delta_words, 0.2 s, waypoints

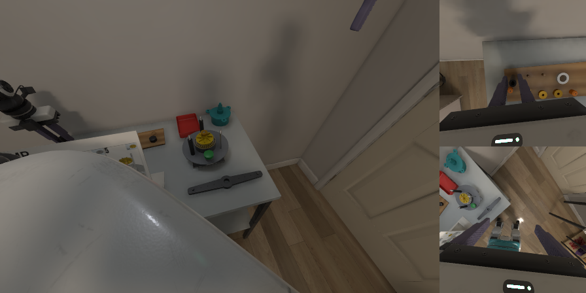R 237 29 206, 0 100 0, 82 0 -57, 128. L -673 458 446, -6 98 16, 93 0 36, 28. Base. Head 35 48. Camera 1364, 0 74 67, 100 0 0

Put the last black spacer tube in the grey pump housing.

R right 0 L right 0 tipaway 0 close 19 B500500500 E500500
